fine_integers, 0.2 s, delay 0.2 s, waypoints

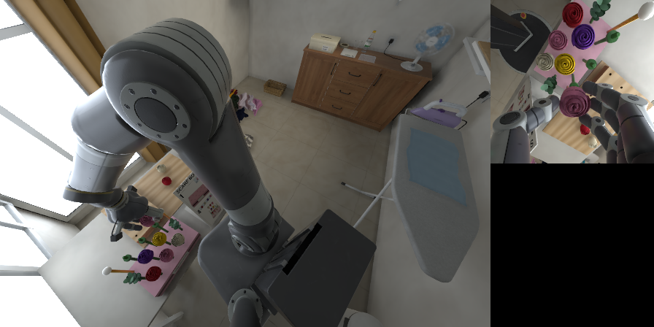R 385 245 1062, 1 1 -100, 66 75 1, 49, tips 0 -34 176, 30 25 177, 0 38 178, -30 24 177. Base. Camera -8 107 1695, 40 -40 -82, -70 -71 0
38451,24494,106203,11077,29301,198,4894,0,-3380,17589,3034,2475,17734,0,3844,17845,-3035,2362,17740,0,0,0

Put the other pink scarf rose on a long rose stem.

38474,24557,105871,11046,29336,249,3394,0,-2572,17401,3034,2212,17662,0,2808,17649,-3034,2146,17684,-4,-2,3
